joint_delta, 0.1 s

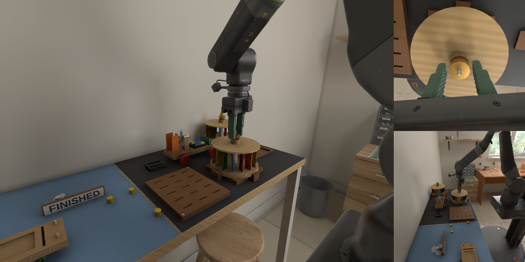R joints 10 34 95 0 51 -21, 491 -143 932, 0 0 -100, 19 -98 0, 38. Torso joints 458. Base. Camera 93 339 1117, 75 -60 -28, -63 -78 0

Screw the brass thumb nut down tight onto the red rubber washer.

R500500498501502235500 B500500500
